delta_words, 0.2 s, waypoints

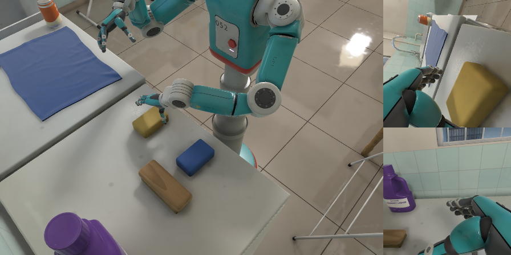R -196 466 607, 35 53 -77, -90 -4 -43, 63, tips 10 -8 81, 14 69 82, 3 70 83, -8 70 80, -19 69 68. L -129 674 546, -30 94 -14, 71 12 -70, 63, tips 10 18 76, 14 -79 76, 2 -80 77, -8 -80 74, -19 -77 61. Camera 729, -2 81 59, 100 2 0

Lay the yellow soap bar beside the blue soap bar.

R right 0 tipaway 0 L left 7 down 22 near 2 tipaway 0t500498501i500503502m500504503r500504503l500504503
